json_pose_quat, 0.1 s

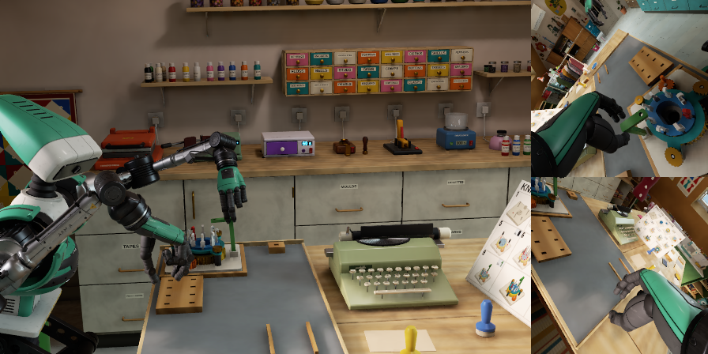R 417 -428 203, -1 0 -100, 90 43 -1, 30, tips 15 24 124, 24 69 125, 6 69 125, -10 40 66, -22 39 60. L 559 140 149, 14 -3 -99, 0 100 -3, 26, tips 15 -26 124, 23 -67 126, 6 -67 125, -10 -40 66, -21 -39 60. Base. Camera 527 -1713 701, 7 97 -23, 100 -8 -2
{"right": {"position": [0.417, -0.428, 0.203], "rotation": [0.003, -0.536, -0.844, 0.002], "gripper": 0.030, "thumb": [0.015, 0.024, 0.124], "index": [0.024, 0.069, 0.125], "middle": [0.006, 0.069, 0.125], "ring": [-0.010, 0.040, 0.066], "little": [-0.022, 0.039, 0.060]}, "left": {"position": [0.559, 0.140, 0.149], "rotation": [0.071, 0.000, 0.997, -0.015], "gripper": 0.026, "thumb": [0.015, -0.026, 0.124], "index": [0.023, -0.067, 0.126], "middle": [0.006, -0.067, 0.125], "ring": [-0.010, -0.040, 0.066], "little": [-0.021, -0.039, 0.060]}, "base": [0.000, 0.000, 0.000]}

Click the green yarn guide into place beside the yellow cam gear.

{"right": {"rotation": [0.002, -0.535, -0.845, 0.002], "gripper": 0.029, "thumb": [0.014, 0.025, 0.124], "little": [-0.021, 0.039, 0.060]}, "left": {"position": [0.560, 0.141, 0.158], "rotation": [0.023, 0.000, 1.000, -0.003], "gripper": 0.016, "thumb": [0.015, -0.032, 0.124], "index": [0.023, -0.060, 0.126], "middle": [0.006, -0.062, 0.125], "ring": [-0.010, -0.040, 0.065], "little": [-0.021, -0.040, 0.059]}}
